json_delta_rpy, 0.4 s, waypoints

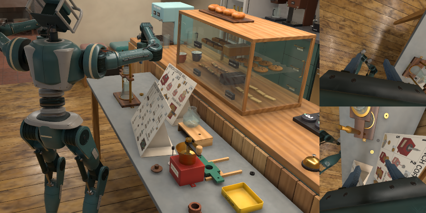R 501 -362 335, -1 -1 -100, 84 -54 -1, 72. L 442 284 337, 1 1 -100, 62 -79 0, 65. Base. Camera -1555 -865 982, 89 17 -42, 20 -98 3

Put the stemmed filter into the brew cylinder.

{"right": {"position": {"x": -0.2, "y": -1.4, "z": -0.3}, "rotation": {"roll": 0.1, "pitch": -0.1, "yaw": 0.0}}, "left": {"position": {"x": -0.9, "y": -0.9, "z": 0.2}, "rotation": {"roll": 0.2, "pitch": 0.7, "yaw": -0.1}}, "base": {"forward": -11.1, "left": -12.2, "turn_left": -8.4}}
